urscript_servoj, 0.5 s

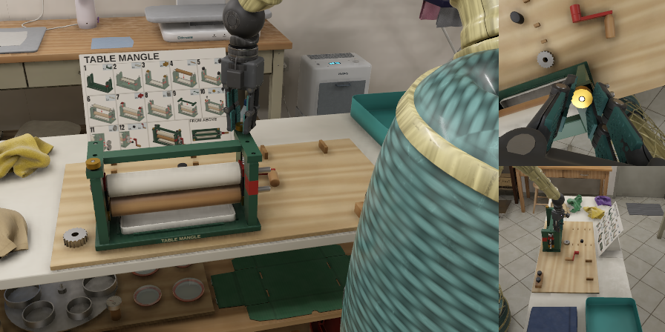R joints 154 21 -10 114 -21 -38 78, 635 -423 231, -1 2 -100, -98 -17 0, 25. Torso joints 658. Base. Camera 65 462 706, 46 -74 -49, -84 -54 2
servoj([2.6799, 0.3633, -0.1751, 1.9929, -0.3631, -0.6601, 1.3645])
rq_move(198)
set_torso([0.658])
set_base([0.000, 0.000, 0.0000])

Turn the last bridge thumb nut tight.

servoj([2.6224, 0.1410, -0.3275, 1.9924, 0.0847, -0.6227, 2.0714])
rq_move(225)
set_base([0.000, 0.000, -0.0002])
